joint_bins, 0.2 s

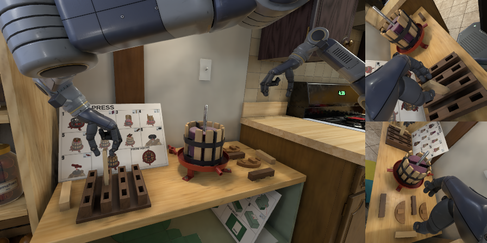R joints 67 56 -56 116 85 -98 -23, 387 -209 343, 0 0 -100, 50 87 0, 69, tips 15 4 124, 24 89 126, 6 88 125, -10 40 66, -21 39 59. L joints 70 72 -93 50 113 -90 -113, 428 446 157, 0 0 -100, 2 100 0, 24, tips 15 -27 125, 24 -66 126, 6 -67 126, -10 -40 66, -21 -39 60. Torso joints 661. Base. Camera -131 421 383, 90 -38 -23, -38 -92 4

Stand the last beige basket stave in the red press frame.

128 128 128 128 128 128 128 184 128 128 128 128 128 128 128 128 128 128 128 128 128 128 128 128 128 128 128 128 128 128 34 128 128 128 128 130 128 128 128 128 128 128 128 128 128 128 128 128 128 128
